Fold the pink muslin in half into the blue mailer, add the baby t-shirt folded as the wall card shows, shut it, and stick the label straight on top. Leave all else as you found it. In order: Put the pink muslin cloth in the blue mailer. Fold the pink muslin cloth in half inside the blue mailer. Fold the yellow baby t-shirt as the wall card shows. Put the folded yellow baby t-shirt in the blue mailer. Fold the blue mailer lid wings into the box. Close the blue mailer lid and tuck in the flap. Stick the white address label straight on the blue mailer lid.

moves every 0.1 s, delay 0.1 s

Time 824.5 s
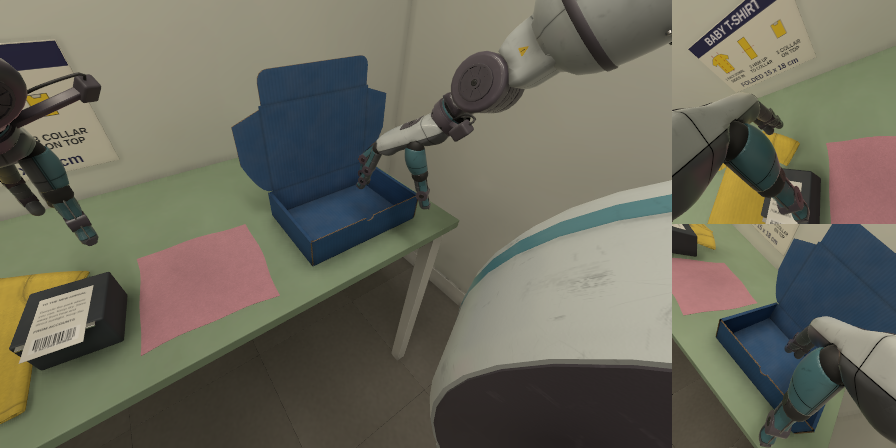C540 R530585381499600501417499555119t521486652i530630654m506630655e616453315 L398568337500600500583500445119t522514652i530370654m506370654e377541218 E444541

hold
E509499
E533496
E568493
E602489
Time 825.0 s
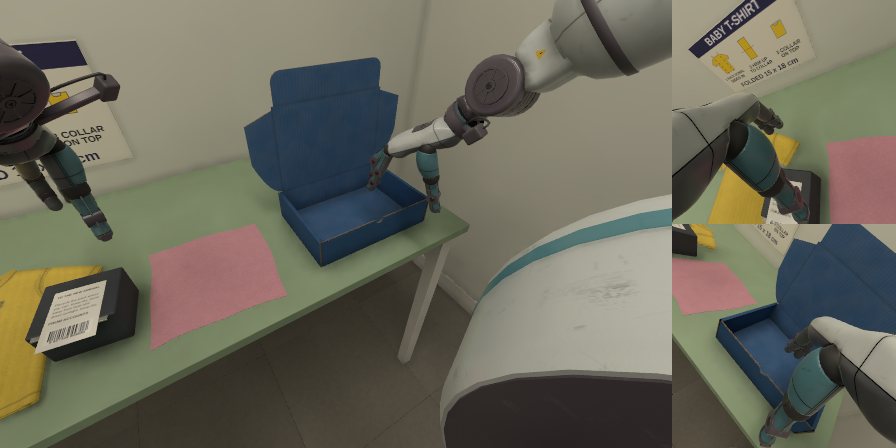C539 R546585377500600501423499564119t521486652i530630654m506630655e624453302 L410568347500600500577500436119t522514652i530370654m506370654e376542231 E450540

E626486
E636485
E629486
E607489
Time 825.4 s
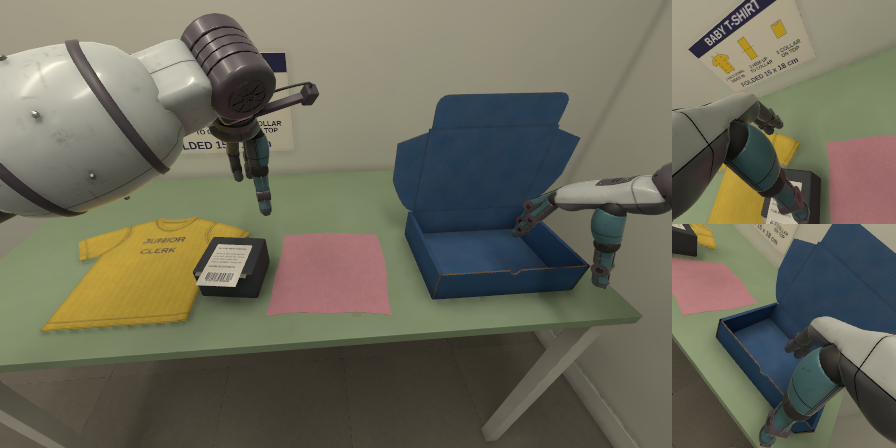C536 R615586333500600501466499594119t521486652i530630654m506630655e644454229 L482569377500600500534500406119t522514652i530370654m506370654e394543294 E481537

E571492
hold
hold
hold
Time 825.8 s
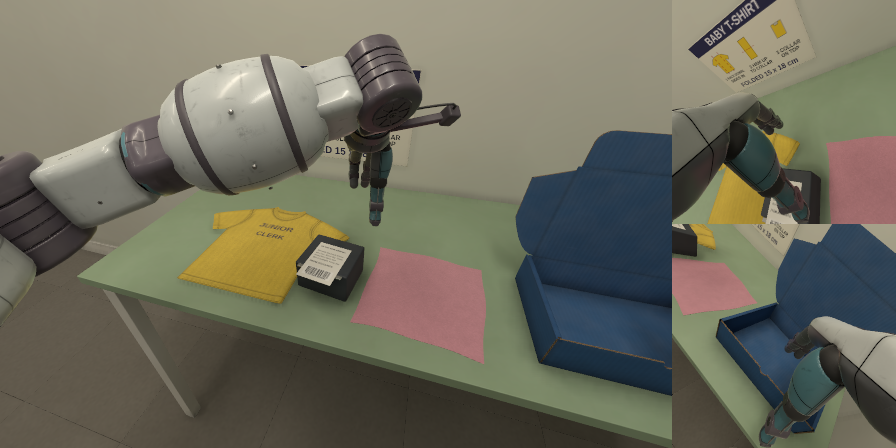C535 R636587303500600501490499599119t521486652i530630654m506630655e639455195 L518570377500600500510500400119t522514652i530370654m506370654e413543318 E495535

hold
hold
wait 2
R500497500e498495502 L500497500e503508500
R500490500e495485505 L500489500e509518500
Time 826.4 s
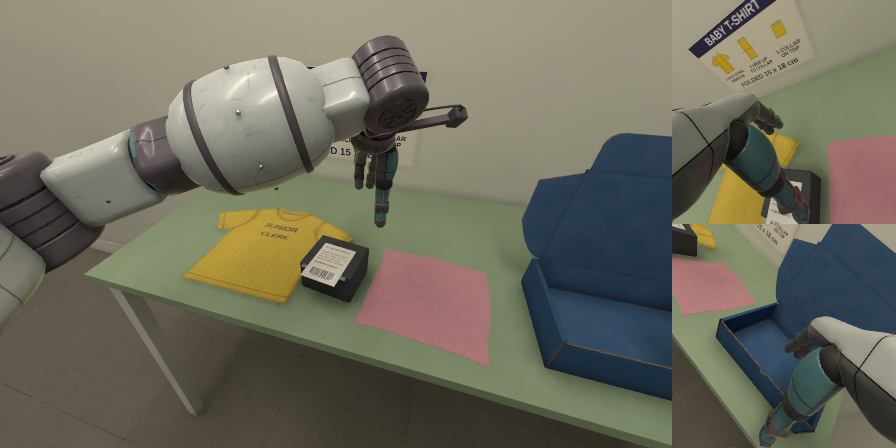C534 R637587302500600501490499600119t521486652i530630654m506630655e639454195 L519570377500600500510500400119t522514652i530370654m506370654e413545319 E495535

R500482500e494476506 L501481499e514520498
R500476500501500500500e493471505 L501475499e517514497
R500472500e492470503 L500472499e517508497
R500474500e494472503 L500474499501500501500e515504497
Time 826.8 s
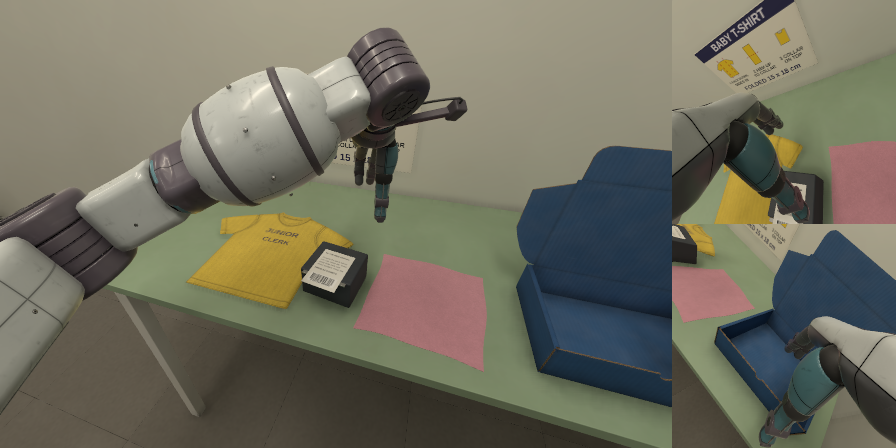C534 R637585304500600502490498600119t521486652i530630654m506630655e636451198 L519567379501600500509500400119t522514652i530370654m506370654e420558320 E495535

R500477500e496475503 L500477500e513500496
R500480500e498477504 L501480501e512497496
R500479500e498476504 L501480501e513497496
R500478501e498475505 L500480500500500500500e514499495
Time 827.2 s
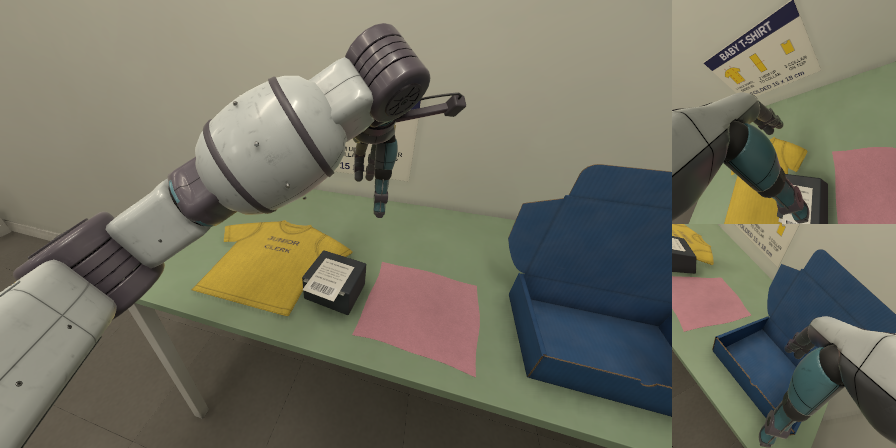C534 R636585306500600502490498600119t521486652i530630654m506630655e634450202 L519567381500600501509501400119t522514652i530370654m506370654e425567320 E495535

R500480500e499476507 L500482499e516502493
R500487500499500500500e503480508 L500489500e516506492
Re502488508 L501498500499500500500e516513493
R500501500 Le511512496
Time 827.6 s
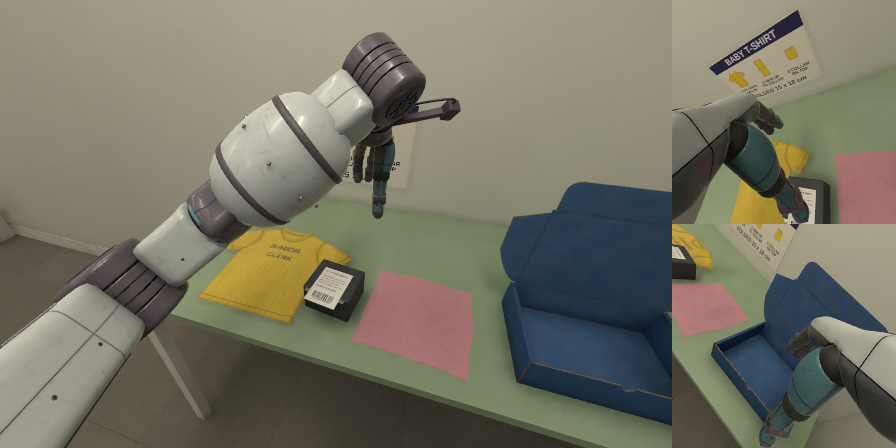C534 R636587309500600501490499600119t521486652i530630654m506630655e634450207 L519570384501600500509500400119t522514652i530370654m506370654e431578320 E495535

hold
hold
hold
L499499500
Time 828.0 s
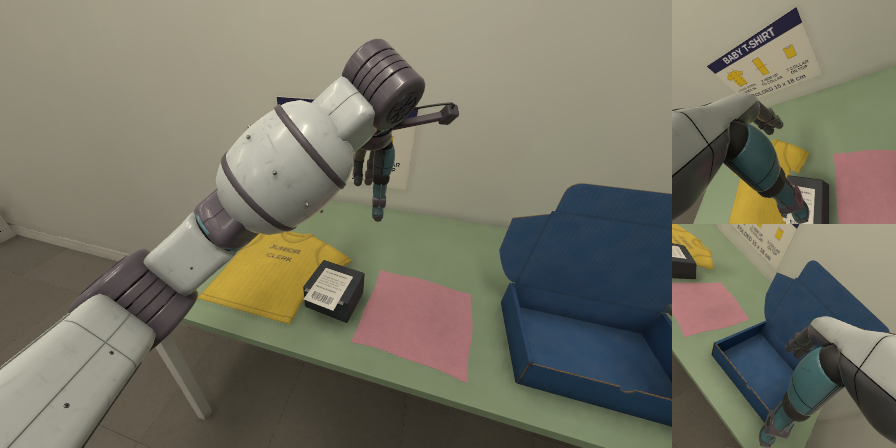C534 R636588309500600501490499600119t521486652i530630654m506630655e634450207 L519571384501600500509500400119t522514652i530370654m506370654e432580319 E495535

L497499501 B500500499
L494500502500499500500 B499499497
L491500502 B498498495
L487499502500499500500 B497497493
